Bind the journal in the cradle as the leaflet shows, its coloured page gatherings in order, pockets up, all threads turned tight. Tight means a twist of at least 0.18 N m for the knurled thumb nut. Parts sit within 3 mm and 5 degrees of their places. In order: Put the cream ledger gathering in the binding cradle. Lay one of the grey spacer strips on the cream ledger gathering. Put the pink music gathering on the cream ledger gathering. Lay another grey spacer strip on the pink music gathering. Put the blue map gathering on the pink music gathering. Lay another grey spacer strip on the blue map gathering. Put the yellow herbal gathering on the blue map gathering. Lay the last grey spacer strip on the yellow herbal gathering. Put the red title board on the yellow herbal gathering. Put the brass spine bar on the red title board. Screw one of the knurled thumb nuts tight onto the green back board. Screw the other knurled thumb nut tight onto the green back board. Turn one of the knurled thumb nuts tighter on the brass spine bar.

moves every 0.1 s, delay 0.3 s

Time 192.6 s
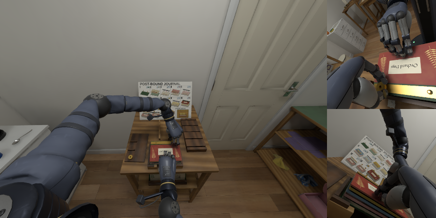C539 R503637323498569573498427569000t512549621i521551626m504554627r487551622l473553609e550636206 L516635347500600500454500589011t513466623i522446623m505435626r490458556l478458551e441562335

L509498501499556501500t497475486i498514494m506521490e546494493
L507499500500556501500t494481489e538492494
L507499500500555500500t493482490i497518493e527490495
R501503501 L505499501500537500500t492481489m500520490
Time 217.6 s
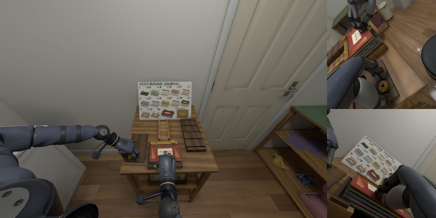C539 R502637323498569572498428569000t512549621i521550625m503553627r487546621l472549609e549635205 L455651331500600500400500506035t514478624i524429625m506428625r490460566l479461560e379561293

Lt500496500m500505500
Lt500496500i500505500m500505500
Lt500495500i500505500m500505500
Lt500500499i500505500m501500500
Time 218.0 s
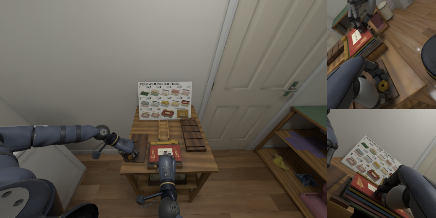C539 R502637323498569572498428569000t512549621i521550625m503553627r487546621l472549609e549635205 L454651331500600500400500506024t515473624i524435625m506435625r490460566l479461560e379561293

Lt500495499i499501500m500502499
Lt501487496i499504498m500505497r500500498l500499498
Lt502480494i498507497m499509496r500500497l501500497
Lt502479494i498509497m500510496l501500497
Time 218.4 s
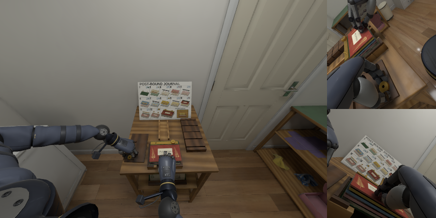C539 R502637323498569572498428569000t512549621i521550625m503553627r487546621l472549609e549635205 L455651331500600500400500506020t515473625i524439626m506437626r490460566l479461560e379561293

L501499501r500500497l501500497
L501498501m500510496r500500497
L501491500l500500498
L501481500r500500497l500500498
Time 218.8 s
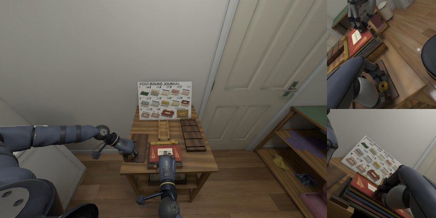C539 R502637323498569572498428569000t512549621i521550625m503553627r487546621l472549609e549635205 L454651331500600500400500506017t515470624i524439625m506438625r490460563l479461557e379561293

L503474501500495500500
L506470502500488500500r500499497l500499498
L509472503500480500500
L511479505500474501500
